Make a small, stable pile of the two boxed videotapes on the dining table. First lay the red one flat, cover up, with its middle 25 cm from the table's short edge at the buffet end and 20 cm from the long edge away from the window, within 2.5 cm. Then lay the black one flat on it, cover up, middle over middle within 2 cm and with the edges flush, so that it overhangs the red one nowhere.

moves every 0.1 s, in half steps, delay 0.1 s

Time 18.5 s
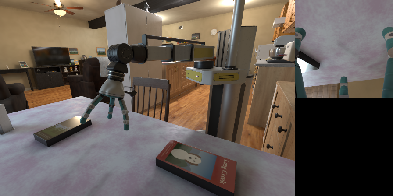C517 R459555365477594476514478403142t500419647i571541647m429541647e490497398

R400508549505538484500
R400510549508538484500
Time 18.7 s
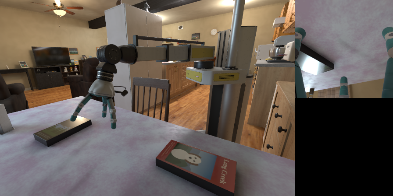C517 R449556370478595479499479402142t500419647i571541647m429541647e480497400

R400510549510536480500
R403510548511536478500
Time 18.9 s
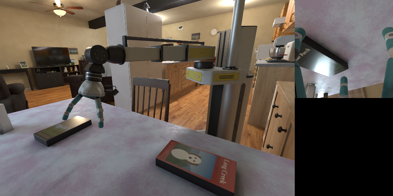C517 R438557375482597485484482403142t500419647i571541647m429541647e468497401

R405508545514536478500
R414504541512532480500
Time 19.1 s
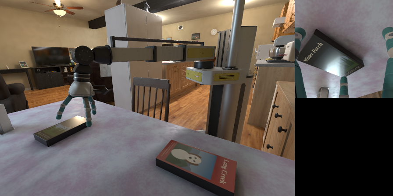C517 R427558381488599490470487406142t500419647i571541647m429541647e454497402

R435502530509524485500
R459500522506516490500
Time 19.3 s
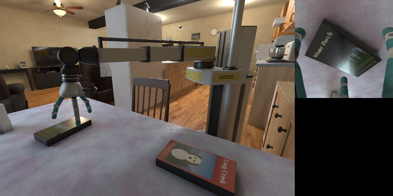C517 R418558385495600496457495410142t500419647i571541647m429541647e441497402

R481500512505508496500
hold
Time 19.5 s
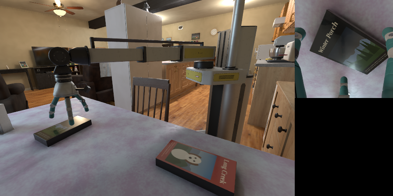C517 R413559388499600499451499413142t500419647i571541647m429541647e434497403

hold
hold
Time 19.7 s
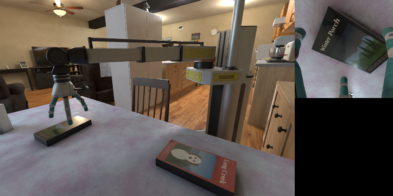C517 R412559388500600500450500413142t500419647i571541647m429541647e433497403

R498500499
R500510500e498510499
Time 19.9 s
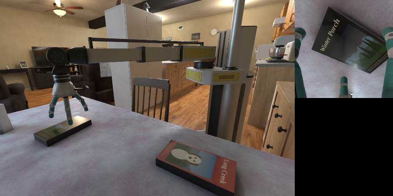C517 R413559388500600500450500413142t500419647i571541647m429541647e433497403

R500526500e498526499
R500542500e498538499
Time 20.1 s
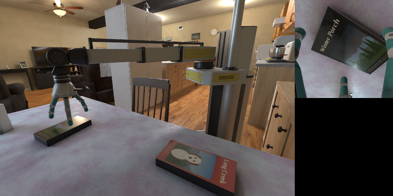C517 R413560388500600500451500413142t500419647i571541647m429541647e433498403

R500548500e498544499
R500546500e498546499
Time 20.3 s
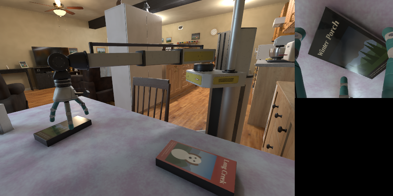C517 R412565388500600500451500413142t500419647i571541647m429541647e433502403

R500532500e498534499
R500514500
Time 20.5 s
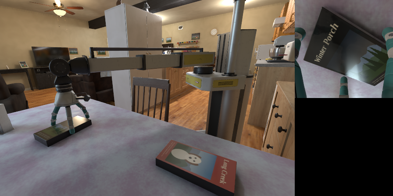C517 R412570388500600500451500413142t500419647i571541647m429541647e433507403

hold
hold
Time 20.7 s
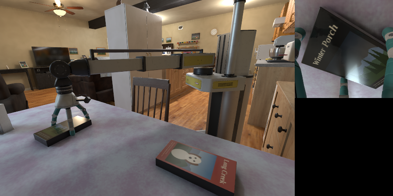C517 R412570388499600500451500413142t500419647i571541647m429541647e433509403

hold
Rt500501500
Rt500504500i497498500m504498500
Rt500505500i496498500m505497500
Rt500505500
Rt500504500i497499499m503498499
Rt500503500i497499499m503498499
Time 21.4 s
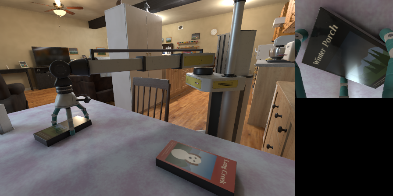C517 R412570388500600500451500413137t500424647i567539647m434538647e433509403

Rt500502500i497498500m503498500
Rt500502500i496498500m504498500
Rt500502500i496497500m504497500
Rt500503500
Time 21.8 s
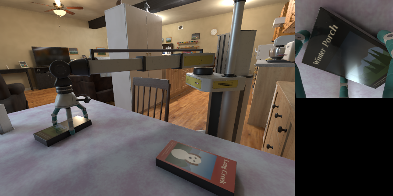C517 R412570388500600500451500413127t500428647i562536647m439535647e433509403

Rt500503500i496498500m504498500
Rt500503500i496498500m504498500
Rt500498500i500501500m504498500
Rt500501501i497498501m503498501
Rt500507502i490495502m509495502
Rt500512502i484491502m515492502
Rt500513501i483491502m516491501
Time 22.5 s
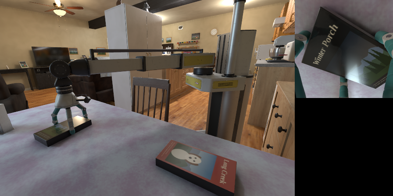C517 R412570388500600500451500413121t500430647i560534647m443533647e433509403

hold
Rt500511501m516492501
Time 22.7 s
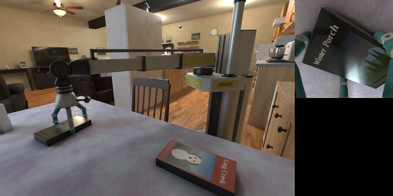C517 R413570388499600500451500413118t500432648i559533647m443532647e433509403

Rt500509501i483492501
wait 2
R500494500
R500480500i483493501m517494501e498480499
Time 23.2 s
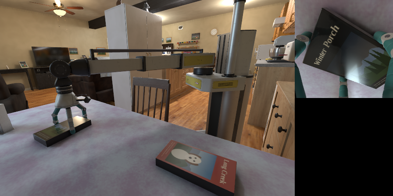C517 R413570388500600500451500413118t500432647i559533647m443531647e433509403

R500462500e498466499
R500452500e497456501
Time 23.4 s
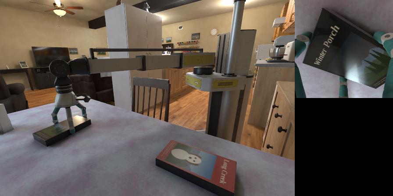C517 R412569388500600500451500413117t500432647i559533647m443531647e433507403

R500450500e497454501
R500458500e497460501
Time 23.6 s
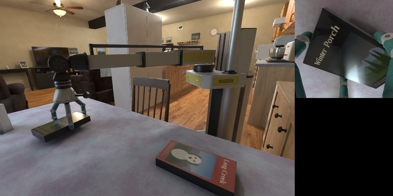C517 R412564388500600500451500413117t500433647i559533647m443532647e433502403

R502474501e499476502
Ri482494502
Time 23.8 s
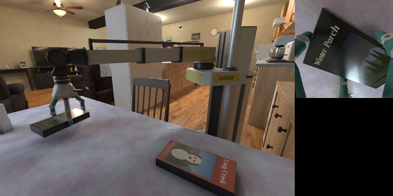C517 R412559388500600500451500413117t500433647i559533647m443532647e433497402

R500500500
hold
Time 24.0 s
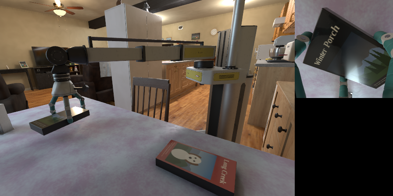C517 R413558388500600500451500413117t500433647i559533647m443532647e433496403

hold
Ri482494501m518494501
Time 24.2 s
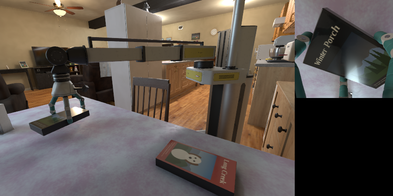C517 R412558388500600500451500413117t500433648i559533647m443532647e433496403

R509498496497498501500
R522498490495492504500
R545498480493484512500
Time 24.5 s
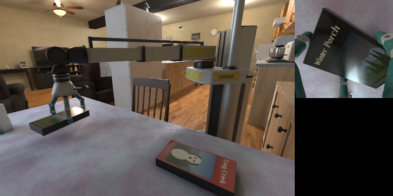C517 R413558388500600500451499413117t500433648i559534647m443532647e434496403

R566498468490474517500m518495501
R586494459488468520500
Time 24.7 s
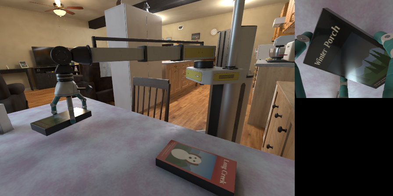C517 R417558386496600497456496410117t500433648i559534647m443532647e440496402

R596492453486464522500
R602490452488462523500
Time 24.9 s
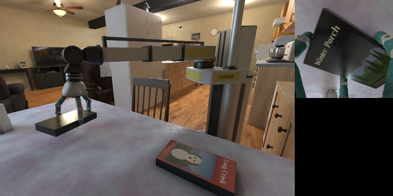C517 R426558381489599492468489406118t500433648i559534647m443533647e452496402

R602490452489462522500
R600490451491464518500
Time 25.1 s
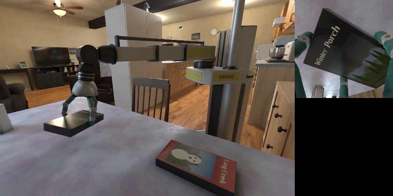C517 R437556376483597486483483403118t500433648i559534647m443533647e466496401

R598490450495464516500
R598492450497462512500t500507501i481495501
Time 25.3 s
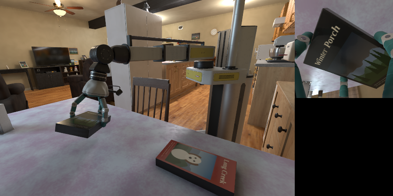C517 R447555371478596480497479402118t500433648i559534647m443533647e479497400

R600494451501462510500
R598496450503464507500
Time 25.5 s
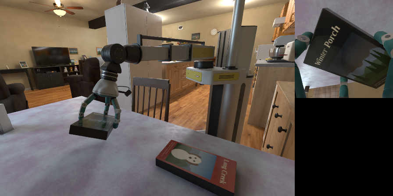C517 R458555365476594476512478403118t500433648i559534647m443533647e490497398

R598500450505464503500
R598504450509462501500
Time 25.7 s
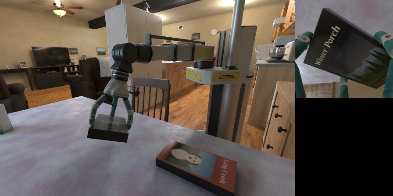C517 R469554360477594474526480405118t500433648i559534647m443533647e499496395

R598506450512462500500
R598508447514462497500
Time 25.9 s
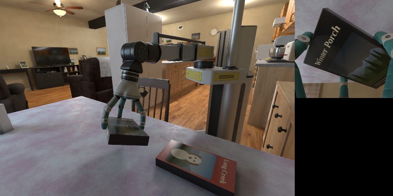C517 R480555354480595474539484409118t500433648i559534647m443533647e507496390

R597510449516464493500
R597510449519462493500
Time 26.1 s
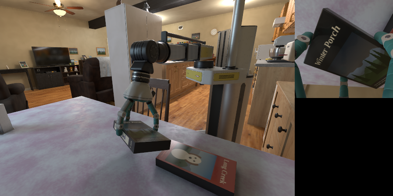C517 R490555349484596477552488415118t500434648i559534647m443533647e514496384

R598510447521462492500
R594508450521464492500t500506500i481495501m518495500
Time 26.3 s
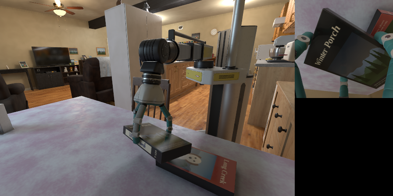C517 R501557344489598482563493422118t500434648i559534647m443533647e520496376

R587504453521466489500
R572502462518472490500
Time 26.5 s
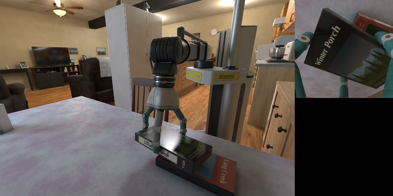C517 R511558338494599489573497431118t500434648i559534647m443533647e527497367

R551500470513480494500t500505501m519496501
R531500484508488495500
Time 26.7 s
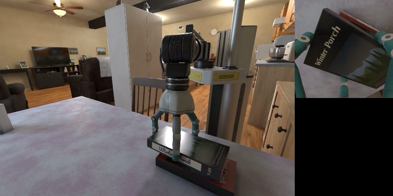C517 R520558334498600496580499440118t500434647i559535647m443533647e531496359

R513500494502494497500m518496501
R503500499i481495501
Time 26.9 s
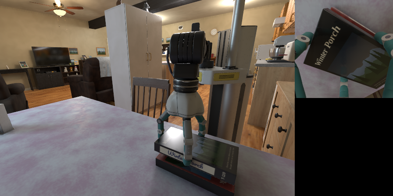C517 R524558332499600499583500444118t500434647i559535647m443533647e534496356

hold
Rm519495501
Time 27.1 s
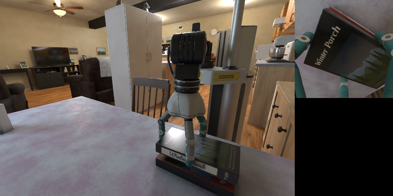C517 R524558332500600499583500445118t500434648i559535647m443534647e534497355

R499504502
R500514500m518496501e498516499
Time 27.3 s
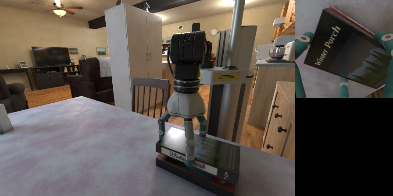C517 R524558332500600499583500445118t500434648i559535647m443534647e534496355

R500526500e499528497
R500530500e499532497
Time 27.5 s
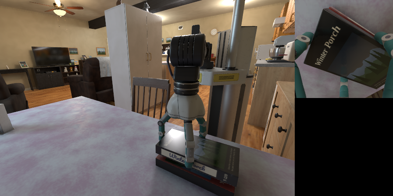C517 R524560332500600499583499444118t500434648i559535647m443534647e533498355

R500520500m519496501e498522499
Re498508499
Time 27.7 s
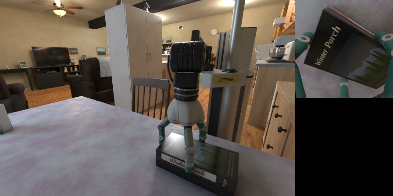C517 R524563332500600499583500444118t500434648i559535647m443534647e534501355

hold
Rt500504500
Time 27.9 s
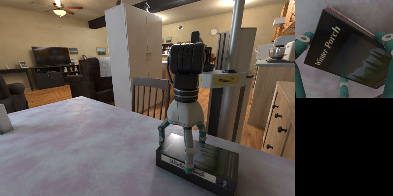C517 R524564332500600499583499444118t500434648i559535647m443534647e533502355

R499500502500500500500
Rt500503501i483494502m517494501
Rt500502500i491498501m508498501
Rt500500501i500500501m500501500
R500502500t500499500i501500500m500501500
Ri501500500m500501500
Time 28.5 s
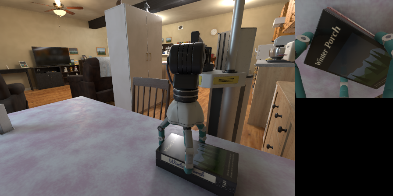C517 R524564332500600500583499444119t500433648i559535647m442534647e533502355

Rt500499500m500501500
Rt500498500i501501500m499501500
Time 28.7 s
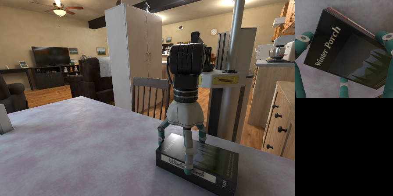C517 R524564332500600499583499444121t500433648i561535647m441534647e533502355

Rt500494500i504503500m495503500
Rt500493500i508505500m490505500
Rt500489499i509505500m492504501
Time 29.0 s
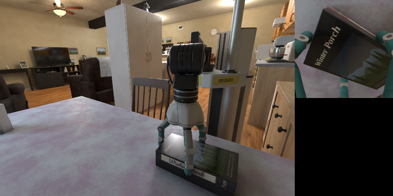C517 R524564332500600499583499444125t500430648i562536647m440535647e533502355

Rt500493500m493504500
hold
